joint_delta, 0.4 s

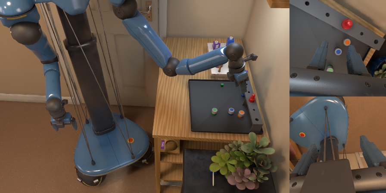R joints 8 -42 128 0 -94 12, 148 -225 727, -14 2 -99, -35 -94 3, 94. L joints 41 34 94 -8 -110 -147, 494 619 980, 14 31 -94, 97 -21 8, 42. Torso joints 637. Base. Camera 1098 -107 1821, -65 25 -72, 40 91 -5

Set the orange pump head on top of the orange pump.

R500500500500501500500 L454521330489600526500 B500500500
